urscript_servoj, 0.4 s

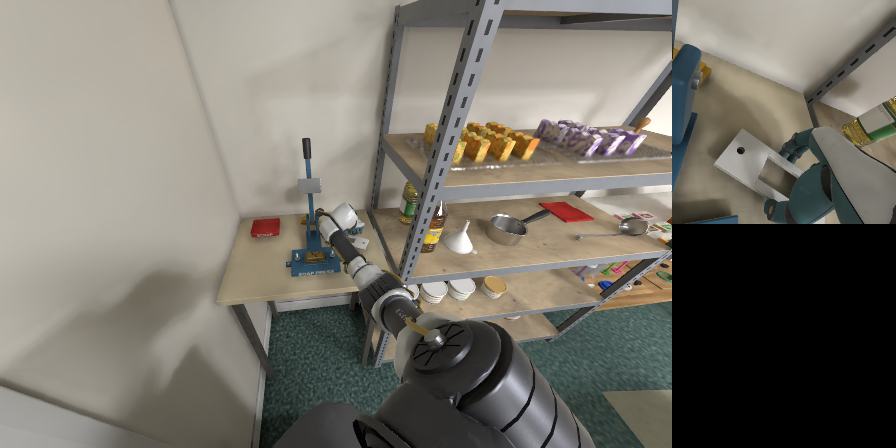R joints 32 30 57 -5 -69 55, 521 -584 25, 0 0 -100, 41 -91 0, 51, tips 15 15 124, 24 80 125, 7 81 125, -10 42 56, -22 41 51. Torso joints 393. Base. Head -44 38. Camera 61 -65 658, 56 -54 -63, -69 -72 1
servoj([0.5664, 0.5201, 0.9976, -0.0828, -1.2095, 0.9657])
rq_move(120)
set_thumb([0.015, 0.015, 0.124])
set_index([0.024, 0.080, 0.125])
set_middle([0.007, 0.081, 0.125])
set_ring([-0.010, 0.042, 0.056])
set_little([-0.022, 0.041, 0.051])
set_torso([0.393])
set_base([0.000, 0.000, 0.0000])
set_head([-0.7636, 0.6625])

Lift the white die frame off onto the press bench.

rq_move(67)
set_thumb([0.015, 0.004, 0.124])
set_index([0.024, 0.090, 0.125])
set_middle([0.007, 0.090, 0.125])
set_ring([-0.010, 0.040, 0.058])
set_little([-0.021, 0.039, 0.053])
